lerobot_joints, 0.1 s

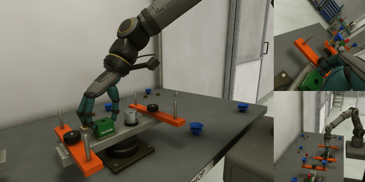R joints -35 20 5 102 43 40 -81, 367 361 102, 4 1 -100, 0 100 1, 42, tips 12 12 104, 17 66 105, 3 67 105. Torso joints 519. Base. Camera 58 506 247, 76 -61 -23, -63 -77 -6
{"j1.pos": -34.6, "j2.pos": 20.0, "j3.pos": 4.8, "j4.pos": 101.9, "j5.pos": 42.7, "j6.pos": 39.8, "j7.pos": -81.3, "grip.pos": 52, "thumb_x.pos": 11.8, "thumb_y.pos": 12.0, "thumb_z.pos": 104.2, "index_x.pos": 17.3, "index_y.pos": 66.3, "index_z.pos": 105.0, "middle_x.pos": 3.0, "middle_y.pos": 66.8, "middle_z.pos": 105.0, "t1.pos": 519.2, "forward.pos": 0.0, "left.pos": 0.0, "turn_left.pos": 0.0}

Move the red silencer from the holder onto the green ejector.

{"j1.pos": -33.3, "j2.pos": 23.6, "j3.pos": 2.6, "j4.pos": 94.4, "j5.pos": 40.7, "j6.pos": 43.2, "j7.pos": -77.6, "grip.pos": 82, "thumb_x.pos": 12.9, "thumb_y.pos": -1.4, "thumb_z.pos": 104.2, "index_x.pos": 17.3, "index_y.pos": 79.6, "index_z.pos": 105.0, "middle_x.pos": 3.0, "middle_y.pos": 79.6, "middle_z.pos": 105.0, "t1.pos": 519.3, "forward.pos": 0.0, "left.pos": 0.0, "turn_left.pos": 0.0}
